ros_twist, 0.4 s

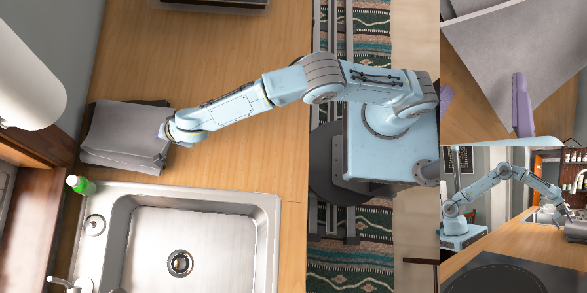R 781 171 996, 58 -5 -82, 81 -7 58, 72. Base. Camera 569 486 2057, 3 -27 -96, -100 -9 0

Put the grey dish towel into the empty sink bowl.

twist: {linear: {x: 0.028, y: -0.002, z: -0.048}, angular: {x: 0.00, y: 0.00, z: 0.00}}
gripper: {position: 0.072}
cmd_vel: {linear: {x: 0.000, y: 0.000}, angular: {z: 0.000}}
